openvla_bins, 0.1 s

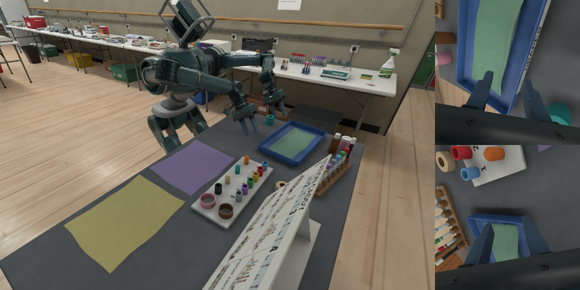R 156 -58 986, 40 90 18, -64 13 75, 43. L 328 -160 1144, 39 91 17, -64 13 76, 43. Base. Camera 1333, 1 -84 -55

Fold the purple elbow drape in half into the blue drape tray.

116 132 122 132 125 130 104 115 132 122 132 125 131 103 128 128 128
